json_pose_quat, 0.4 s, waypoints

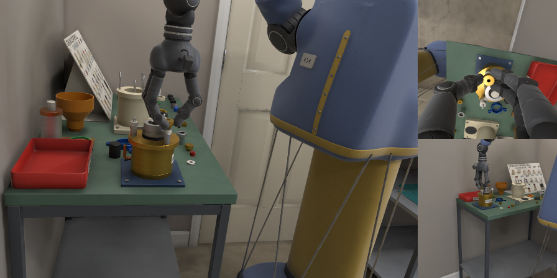R 653 34 162, 0 0 -100, 98 -20 0, 12, tips 0 -18 176, 15 15 178, -15 17 178. Camera 1015 742 400, -53 -78 -33, -85 52 13
{"arm": {"position": [0.653, 0.034, 0.162], "rotation": [0.000, -0.775, -0.631, 0.002], "gripper": 0.012, "thumb": [0.000, -0.018, 0.176], "index": [0.015, 0.015, 0.178], "middle": [-0.015, 0.017, 0.178]}}

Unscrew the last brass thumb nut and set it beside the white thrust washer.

{"arm": {"position": [0.653, 0.032, 0.163], "rotation": [0.000, -0.808, -0.589, 0.003], "gripper": 0.015, "thumb": [0.000, -0.020, 0.176], "index": [0.015, 0.018, 0.178], "middle": [-0.015, 0.019, 0.178]}}
